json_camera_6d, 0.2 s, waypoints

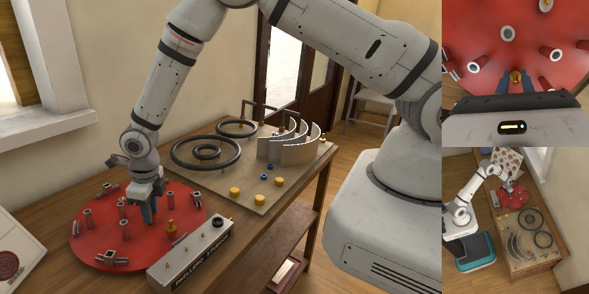R -183 175 723, -2 87 50, 21 -48 85, 24. Base. Camera 535, 0 -89 -46
{"arm": {"position": [-0.183, 0.175, 0.723], "rotation": [-0.978, -0.121, 0.167, 0.205, -0.481, 0.852], "gripper": 0.024}, "base": [0.000, 0.000, 0.000]}

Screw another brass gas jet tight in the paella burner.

{"arm": {"position": [-0.185, 0.175, 0.723], "rotation": [-0.756, -0.341, 0.559, 0.654, -0.364, 0.663], "gripper": 0.000}, "base": [0.001, 0.000, 0.000]}
